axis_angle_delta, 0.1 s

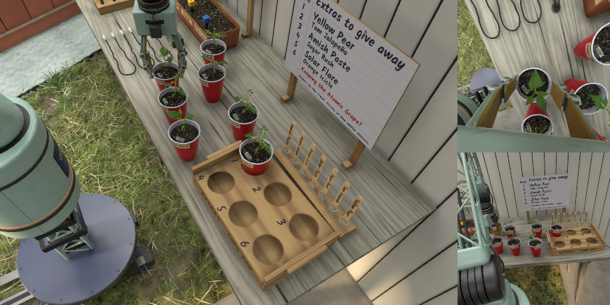R 553 110 898, 0 0 -100, 90 -44 0, 89. Base. Camera 291 -800 1672, 29 52 -80, 87 -48 1

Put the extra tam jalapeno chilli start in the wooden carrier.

position: 0.0 0.0 0.8; gripper: 8.3
base: 0.0 0.0 0.0
